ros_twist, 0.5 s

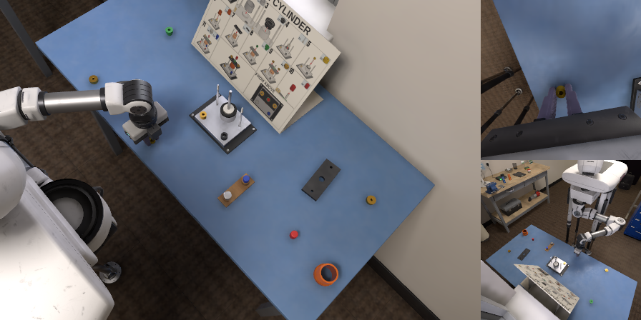R 513 178 14, 1 0 -100, 100 -1 1, 18. Base. Camera 304 -289 1021, 32 23 -92, 72 -69 8

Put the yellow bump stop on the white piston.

twist: {linear: {x: 0.031, y: -0.014, z: 0.059}, angular: {x: 0.00, y: 0.00, z: 0.03}}
gripper: {position: 0.014}
cmd_vel: {linear: {x: 0.000, y: 0.000}, angular: {z: 0.000}}
